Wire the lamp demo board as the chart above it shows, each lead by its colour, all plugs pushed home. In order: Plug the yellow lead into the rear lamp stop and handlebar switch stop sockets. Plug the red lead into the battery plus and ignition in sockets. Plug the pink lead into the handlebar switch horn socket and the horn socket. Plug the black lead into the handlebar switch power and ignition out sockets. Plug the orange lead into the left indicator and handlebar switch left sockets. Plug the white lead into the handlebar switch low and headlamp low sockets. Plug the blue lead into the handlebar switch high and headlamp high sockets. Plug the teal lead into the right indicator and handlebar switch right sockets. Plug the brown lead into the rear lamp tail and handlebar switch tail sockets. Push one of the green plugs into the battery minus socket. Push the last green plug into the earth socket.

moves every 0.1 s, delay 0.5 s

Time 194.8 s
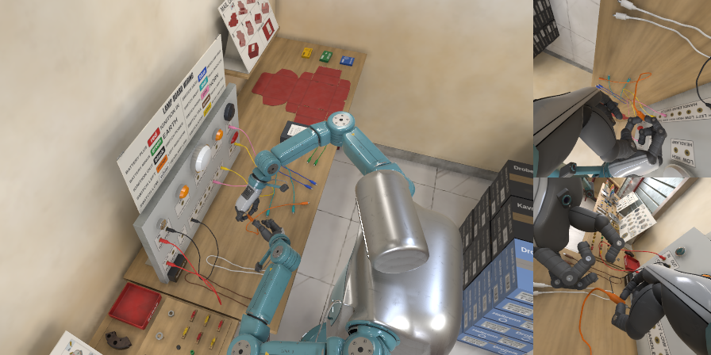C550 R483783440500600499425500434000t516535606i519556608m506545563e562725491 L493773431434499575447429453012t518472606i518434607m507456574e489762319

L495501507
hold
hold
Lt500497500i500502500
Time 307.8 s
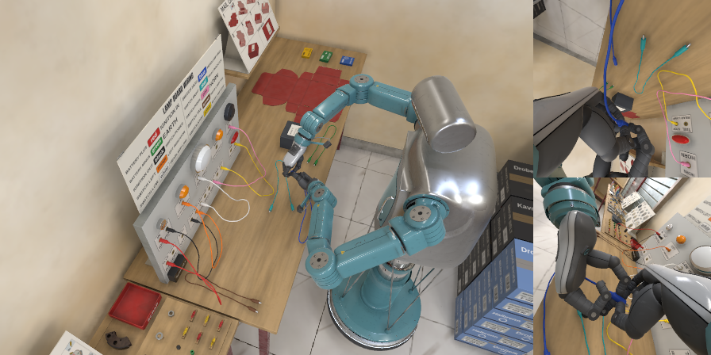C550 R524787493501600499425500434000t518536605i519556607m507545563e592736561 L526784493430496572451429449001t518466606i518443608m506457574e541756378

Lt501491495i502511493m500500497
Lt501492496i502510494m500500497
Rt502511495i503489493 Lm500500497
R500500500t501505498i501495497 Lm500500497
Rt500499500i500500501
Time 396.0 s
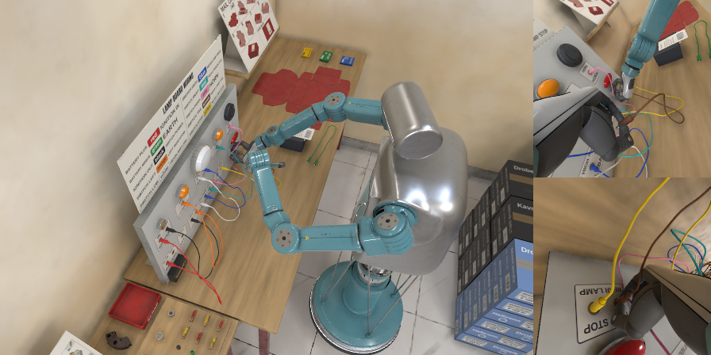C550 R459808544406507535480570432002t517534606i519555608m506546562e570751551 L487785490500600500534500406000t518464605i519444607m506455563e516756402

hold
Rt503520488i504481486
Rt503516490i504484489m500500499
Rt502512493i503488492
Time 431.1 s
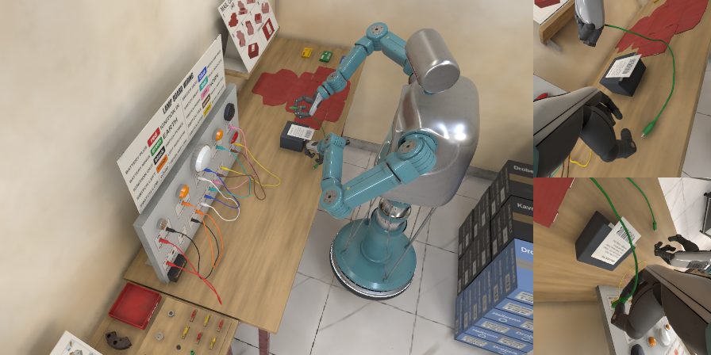C550 R529783587403518516502571429000t517535606i518556609m506544563e621726640 L552820540500600500567500426012t517472607i517434608m507456574e561774449

hold
hold
L499499500
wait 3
L503511501500496500500
Rt504518490m500501499 L505521502500493500500
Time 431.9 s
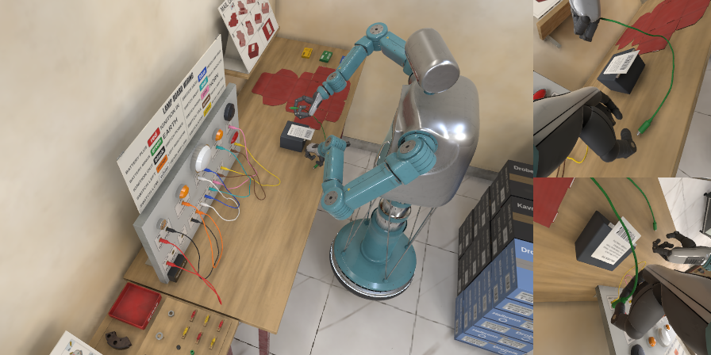C550 R528783587403518516502571429000t517535606i518556609m506544563e621726640 L552821540500600500567500426012t517472607i517434608m507456574e562774449

L506526503500491500500
L505525502500491501500
L503521501500494501500
L501515500500497500500e504505503
L500508500e500501501
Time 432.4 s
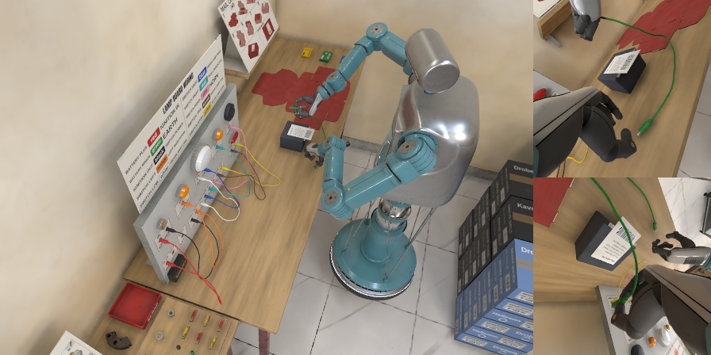C550 R528783587403518516502571429000t517535606i518556609m506544563e621726640 L553824540501600500570499429012t517472607i517434608m507456574e564777450

hold
hold
Lt500495500i500504501
hold
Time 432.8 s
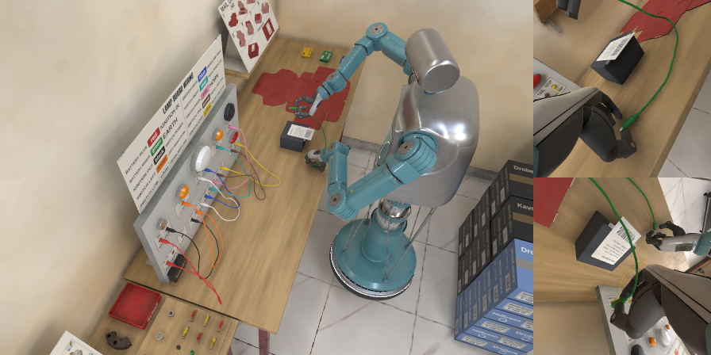C550 R528783587403518516502571429001t518535606i519556609m506545562e621726640 L555834541500600500577500437012t517472607i517434608m507456574e568782452

Li500504501
Li500504500
Li500504500
Lt500498500i500504500
L501503499t500498500i500504501
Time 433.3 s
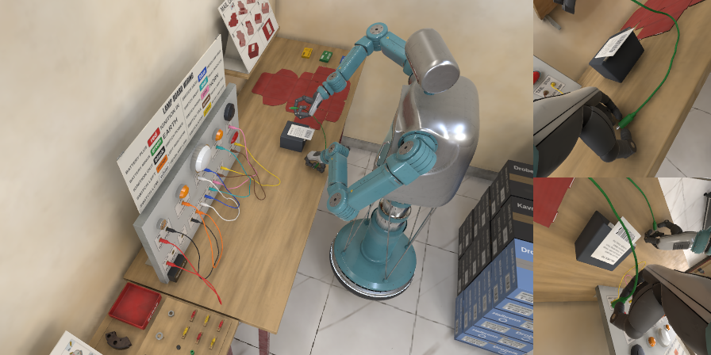C550 R528783587403518516502571429001t519535606i519556609m506545562e621726640 L554834541500600500578500437009t517470606i518436607m507456574e568782452

Lt500497500i500504501
Lt500499499i500501499
Rt502518490i505481485 Lt501494496i501506496m500500498
Lt502488493i502511493m500500497
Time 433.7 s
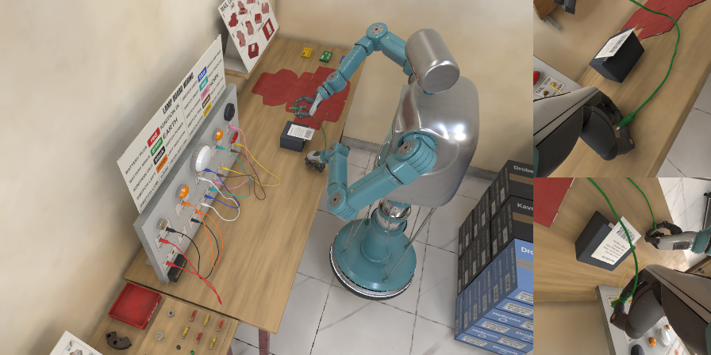C550 R529783587403518516502571429001t519535606i519556609m506545562e621726640 L554834541500600500578500437004t517467606i518440607m507456574e568782452

Lt502487493i502512494m500500497
L500497499t502487493i503513494m500500497
L500488499t502487494m500500497
L500474500m500500497
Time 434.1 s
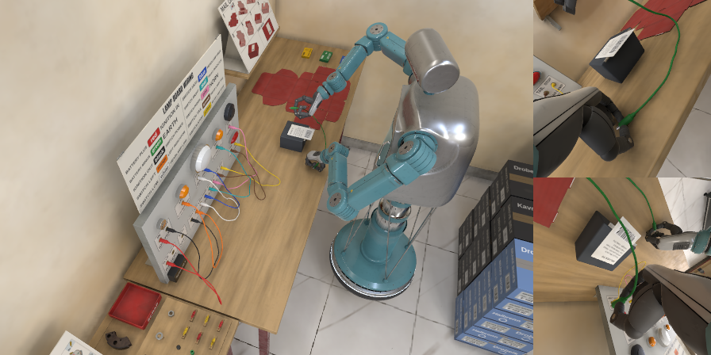C550 R528783587403518516502571429001t519535606i518556608m506545562e621726640 L554834541500600500578500437002t517465606i518442607m507456574e568782452

L500463501500501500500m500500497
L500453501500504500500e483484502
L500443500500507500500i503513492m500500497e478478503
R500496496500501500500 L498438499500509500500e477474503
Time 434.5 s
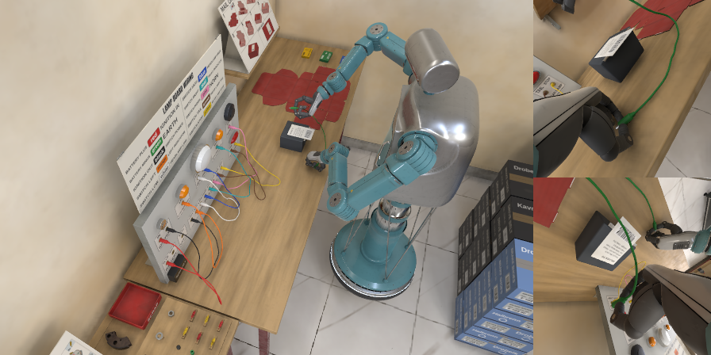C550 R528783587403518516502571429001t518535606i518556608m506545562e621726640 L554834541500600500578500437000t518464605i519443607m507456570e568781452

R500488488500503500500 L496436497499511500500m500500497e478471502
R499479479500507500500 L488439491499511500500e479468495
R498471471500510500500 L478445483500511499500e481466484
R498466466500511500500 L469450476500511499500m500499499
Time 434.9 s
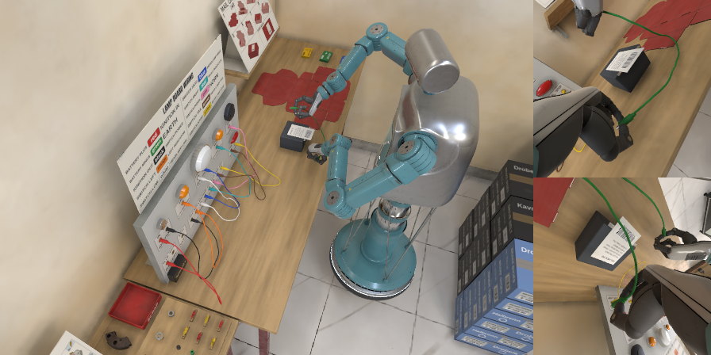C550 R528783587403518516502571429001t518535606i518556608m506545562e621726640 L554816541500600500575500434000t518464605i519443607m507456567e561775452

R498464463500511500500 L463454472500512500500
R498463463500512500500 L461458471500512500500
R499464464500512500500 L461459471500511500500
R499469469500510500500 L464462472500510500500
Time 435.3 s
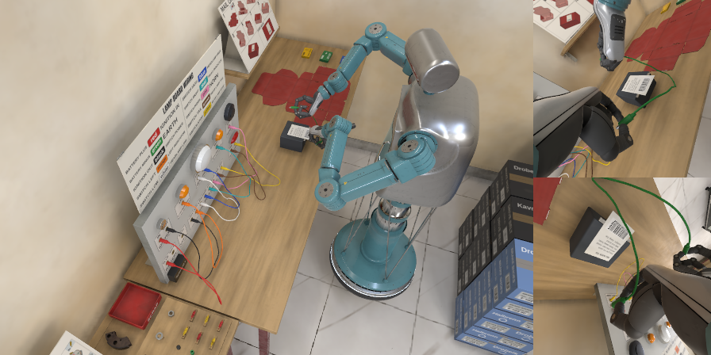C550 R528777581404518522497571429001t518535606i518556608m506545562e615723636 L551790539499600500564500423000t518464605i519443607m507456564e552762449

R498475475500508500500 L468466476500510500500
R499483484500505500500e488484480 L474473481500509500500
R500493493e495490489 L480480486500506500500
R500498499500501500500e499497498 L488487491499503500500
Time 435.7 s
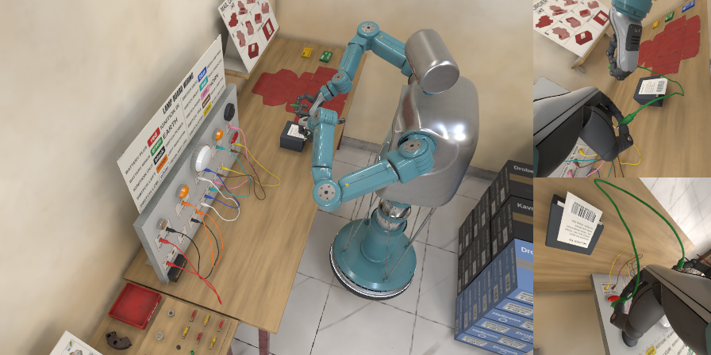C550 R528761566409518538485571431001t518535606i518556608m506545562e601715624 L535770527500600500550500413000t518464605i519443607m507455563e549749437

Re500501501
hold
L500500500
hold
